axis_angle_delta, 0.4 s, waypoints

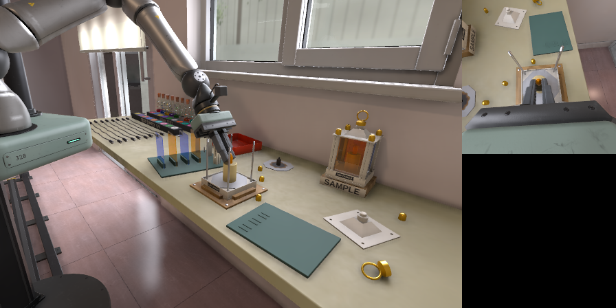R 557 189 832, 55 -34 -76, -53 -85 0, 11. Base. Camera 715 -400 1052, -23 91 -33, 96 26 5

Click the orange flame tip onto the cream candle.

position: 0.0 0.0 0.2; rotation: 0.36 0.93 0.12 1.5; gripper: 0.0
base: 0.0 0.0 0.0
